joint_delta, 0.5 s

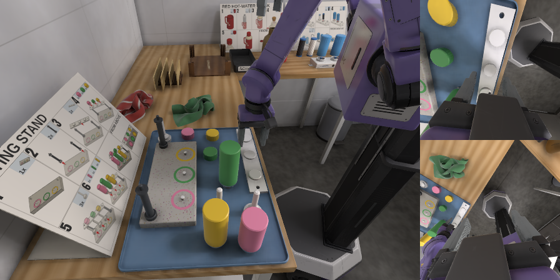R joints 154 34 59 105 105 110 -135, 395 -117 380, 0 0 -100, -41 -91 0, 94. L joints 155 2 7 135 -8 -24 -44, 362 212 76, 0 0 -100, -93 -36 0, 59. Torso joints 743. Camera 317 741 529, 25 -71 -66, -95 -32 -1

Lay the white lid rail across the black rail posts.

L474494497495491527495500
